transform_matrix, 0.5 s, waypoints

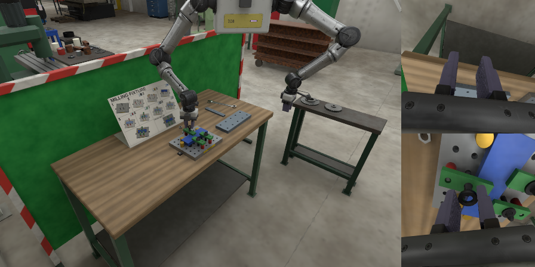R 342 -304 990, 0 0 -100, 23 97 0, 26. L 249 279 1040, 0 0 -100, 79 -62 0, 28. Base. Camera 1514 -259 1739, -82 1 -57, 2 100 -1
right matrix: -0.973 0.229 0.003 0.342 0.229 0.973 0.000 -0.304 -0.003 0.001 -1.000 0.990; gripper: 0.026
left matrix: 0.615 0.788 -0.003 0.249 0.788 -0.615 0.002 0.279 -0.001 -0.003 -1.000 1.040; gripper: 0.028
base: 0.000 0.000 0.000

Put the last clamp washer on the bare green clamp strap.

right matrix: -0.973 0.229 0.004 0.342 0.229 0.973 -0.001 -0.304 -0.004 0.000 -1.000 0.986; gripper: 0.000
left matrix: 0.615 0.788 -0.003 0.249 0.788 -0.615 0.001 0.279 -0.001 -0.003 -1.000 1.040
